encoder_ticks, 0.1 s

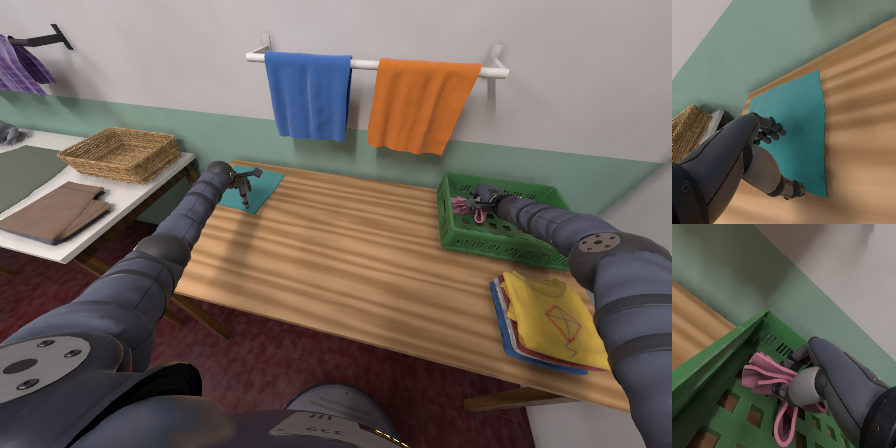R joints 82 19 -144 28 54 4 84, 824 -315 71, 38 2 -92, 92 5 38, 8, tips 16 34 125, 21 57 126, 4 57 126, -13 51 121, -28 52 109. L joints 48 36 -24 44 31 -51 17, 694 520 42, 3 2 -100, -91 -42 -4, 78, tips 15 0 125, 21 -93 126, 4 -93 125, -13 -94 122, -28 -95 107. Torso joints 698. Base. Head 14 48. Camera 127 19 628, 65 16 -74, 24 -97 0
2978,2263,415,2372,2664,2088,3001,8,16,34,125,21,57,126,4,57,126,-13,51,121,-28,52,109,2600,2460,1777,2552,2395,1465,2245,78,15,0,125,21,-93,126,4,-93,125,-13,-94,122,-28,-95,107,698,0,0,2048,2206,2595

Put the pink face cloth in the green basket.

2986,2288,443,2398,2489,2135,3113,0,17,50,120,20,50,123,4,53,124,-13,51,122,-27,53,109,2599,2461,1777,2554,2394,1465,2247,78,15,0,125,21,-93,126,4,-93,125,-13,-93,121,-28,-95,107,698,0,0,2048,2205,2595
